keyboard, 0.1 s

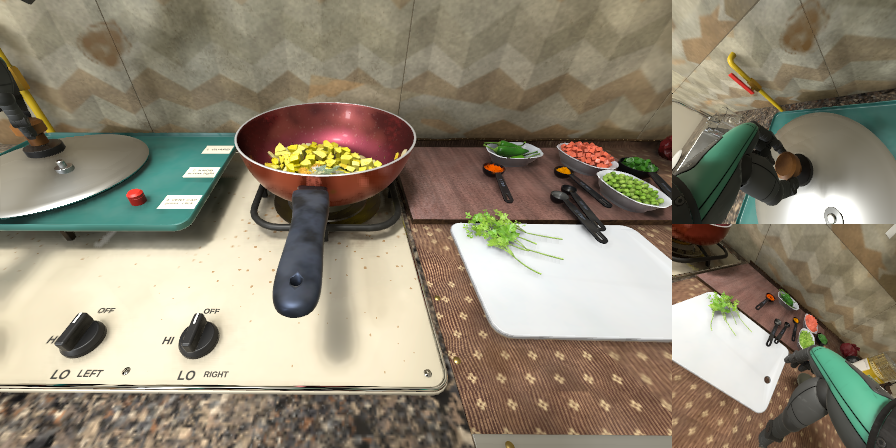R 451 200 173, 0 100 0, 0 0 100, 96, tips 15 -12 123, 21 106 124, 4 106 125, -13 107 122, -28 104 102. L -487 168 438, -1 100 0, 64 0 -77, 21, tips 16 -22 124, 15 -73 125, 7 -44 72, -10 -41 64, -22 -40 58. Base. Head 0 24. Camera 305, 0 65 76, 100 0 0

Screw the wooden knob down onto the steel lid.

L> x15 thumb -3 -1 0 index 2 1 0
